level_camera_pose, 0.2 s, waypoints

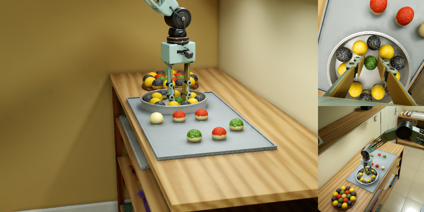R 68 586 2104, 0 100 0, -90 0 -44, 45. Base. Camera 630, -1 28 96, 100 2 0
R517647776500600500410500456045 B500500500

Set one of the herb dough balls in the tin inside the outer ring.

R518647773500600500409500458045
